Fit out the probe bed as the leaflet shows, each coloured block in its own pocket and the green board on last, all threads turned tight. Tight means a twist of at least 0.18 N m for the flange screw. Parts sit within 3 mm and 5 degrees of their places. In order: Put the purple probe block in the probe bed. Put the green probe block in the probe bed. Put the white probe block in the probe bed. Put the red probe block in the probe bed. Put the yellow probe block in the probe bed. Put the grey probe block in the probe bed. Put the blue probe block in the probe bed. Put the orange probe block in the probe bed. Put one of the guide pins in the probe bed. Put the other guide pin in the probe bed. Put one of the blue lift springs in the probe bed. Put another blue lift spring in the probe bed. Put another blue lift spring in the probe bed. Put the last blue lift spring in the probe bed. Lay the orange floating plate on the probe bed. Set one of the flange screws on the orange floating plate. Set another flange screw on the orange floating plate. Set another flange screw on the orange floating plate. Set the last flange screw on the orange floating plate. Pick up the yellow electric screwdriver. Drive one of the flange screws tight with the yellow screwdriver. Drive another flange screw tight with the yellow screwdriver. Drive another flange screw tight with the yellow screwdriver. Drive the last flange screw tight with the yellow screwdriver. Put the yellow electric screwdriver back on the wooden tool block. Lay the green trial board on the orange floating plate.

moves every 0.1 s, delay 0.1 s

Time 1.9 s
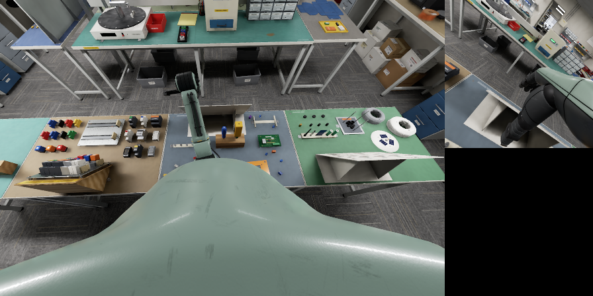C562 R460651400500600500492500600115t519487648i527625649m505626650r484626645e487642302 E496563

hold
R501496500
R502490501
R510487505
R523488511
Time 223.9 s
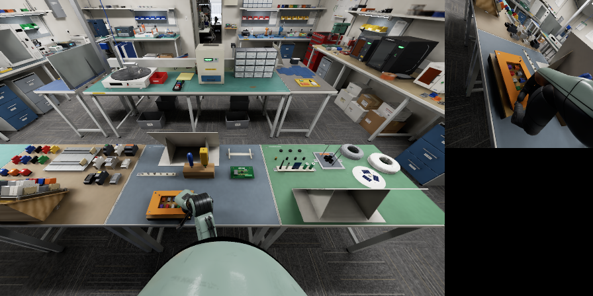C544 R458683325500600501428500569001t522541628i524569630m508552583r487550573e505665234 E500545

Rt500494501r500499506
Rm500500503r500499505
Rt500499500m500500505
hold
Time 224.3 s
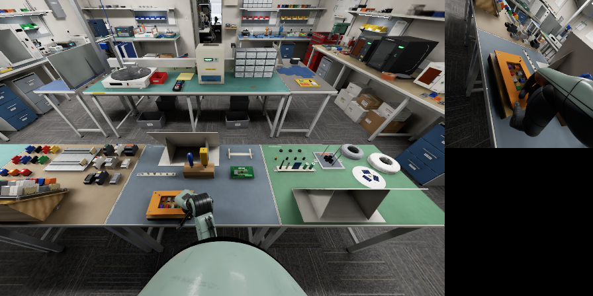C544 R458683325500600501428500569011t522535629i524577630m508553587r487548580e505665234 E500545

hold
R500499500m500500501
R500495500
R499490501
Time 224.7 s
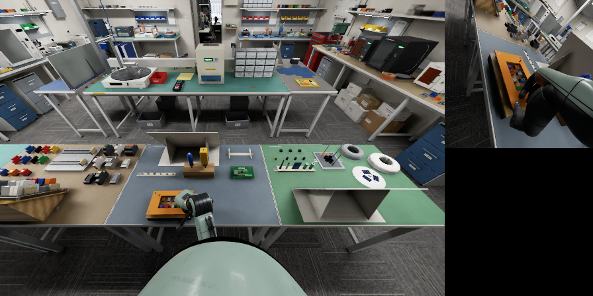C544 R458682325500600501428500569011t522535629i524577630m508553590r487548580e505665235 E500545

R492488508
R484489517500502500500
R475493527500503500500
R468498534500503500500
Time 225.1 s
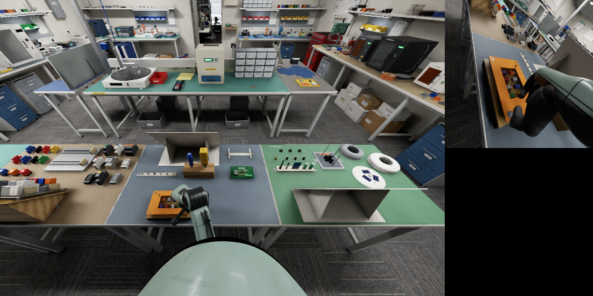C544 R449678334500600501430500571011t522535629i524577630m508553590r487548580e502665245 E500545

R465499536500504501500
R465499537500504501500
R465500537500504500500
R465500537501505500500
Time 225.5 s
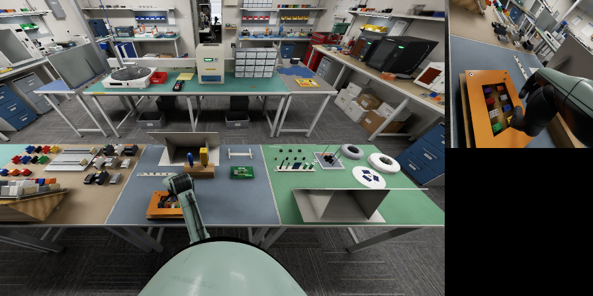C544 R433678351501600499435501576011t522535629i524577630m508553590r487548580e492662263 E500545

R465500538501505501500
R465500537501504501500
R465500537501504501500
R465501537501504501500
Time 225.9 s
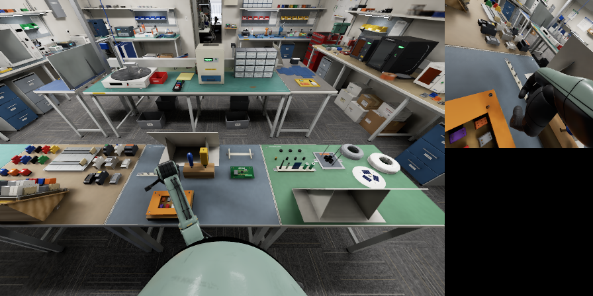C544 R417678367500600499440501580011t522535629i524577630m508553590r487548580e482656278 E500545

R465503537502504501500
R466506537502504501500
R467509535501504500500
R469511533501504500500
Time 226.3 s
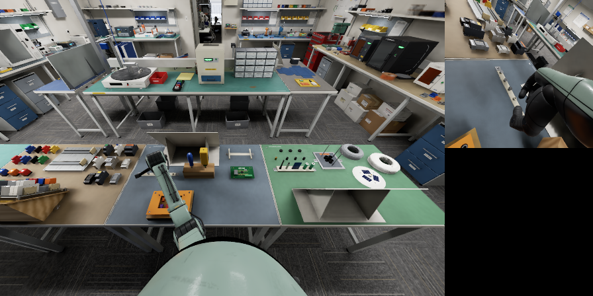C544 R404680381501600499444501583011t522535629i524577630m508553590r487548580e470646291 E500545

R474515528502504501500
R480519522502503501500
R488519513502502501500
R495516506501502501500
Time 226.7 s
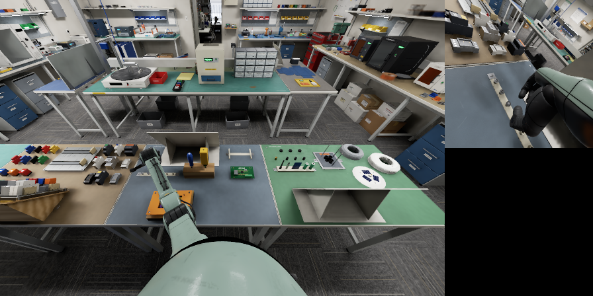C544 R394689391501600499448501586011t522535629i524577630m508553590r487548580e463638298 E500545

R499511502501501501500
R501505501
hold
R501501500
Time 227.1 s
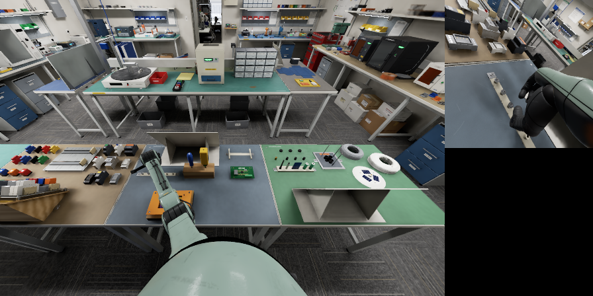C544 R394691392500600500449500586011t522535629i524577630m508553590r487548580e463638298 E500545

hold
hold
hold
R498503498
R495506496
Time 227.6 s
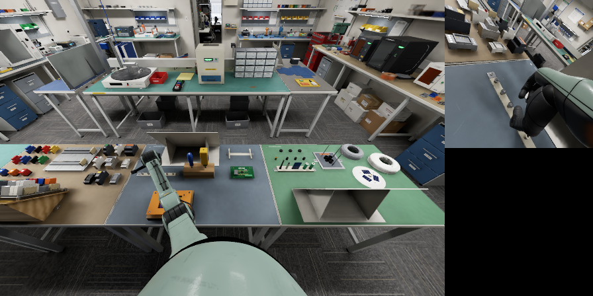C544 R393692391500600500449500586011t522535629i524577630m508553590r487548580e463638298 E500545

R495509496
R497509498
R499508499
R500506500
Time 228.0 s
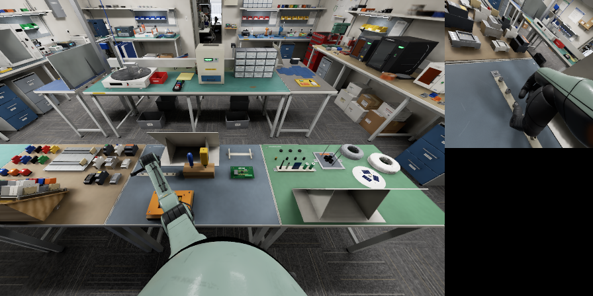C544 R392696390500600500449500586011t522535629i524577630m508553590r487548580e463638297 E500545

R500503500
hold
hold
Rt500503500i500497500
Rt500505500i500495500
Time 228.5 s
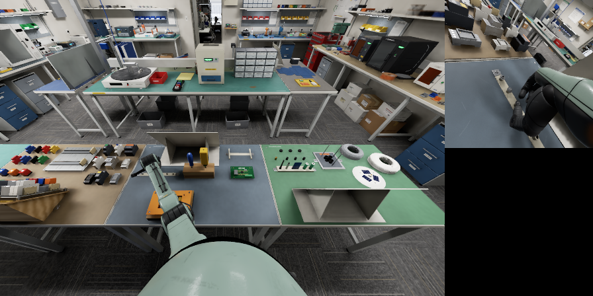C544 R392696390500600500449500586010t522536629i524577630m508553590r487548580e463638297 E500545

hold
Ri500495500
Ri500495500
Rt500501500i501495500
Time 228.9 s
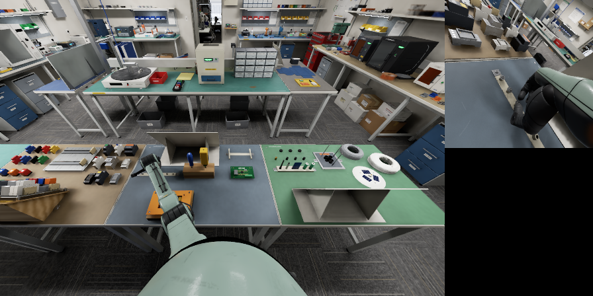C544 R392696390500600500449500586002t522540629i524570631m508553590r487548580e463638297 E500545

R500500500t500503500i501495500
Rt500504500i500498500
Rt500499500
Rt500502498i500497498m500500499r500500498
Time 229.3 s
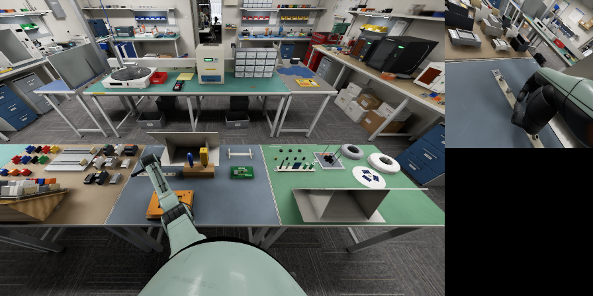C544 R392696390500600500449500586000t522542629i524568631m508553590r487548580e463638297 E500545

Rt501502498i501496498m500499496r500500496
Rt501503498
Rt501504498i501496498m500500496r500500496
Rm500500496r500500497
